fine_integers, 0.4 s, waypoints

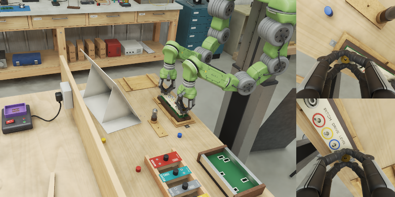R 437 -83 68, -1 0 -100, 89 -45 -1, 0, tips 19 -4 145, 18 5 145, -18 5 145, -18 -4 145. L 434 111 69, 0 0 -100, 53 -85 0, 0, tips 19 2 144, 18 -6 146, -18 -3 145, -18 5 147. Base. Camera 1110 1011 837, -39 -75 -54, -91 41 8
43660,-8269,6839,-26682,-16508,59,0,1871,-384,14517,1842,503,14530,-1842,515,14518,-1842,-360,14518,43449,11126,6896,30204,8624,4,0,1914,190,14430,1842,-582,14609,-1842,-272,14477,-1842,491,14659,0,0,0

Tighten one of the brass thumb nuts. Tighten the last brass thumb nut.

43658,-8203,6928,-28979,-12001,62,0,1866,2424,12613,1842,-3488,11432,-1842,-3481,11419,-1842,3545,11417,43473,11140,6860,31202,3596,0,0,1886,-2666,12325,1842,3744,11057,-1842,3843,10958,-1842,-3977,10907,-20,-33,-4
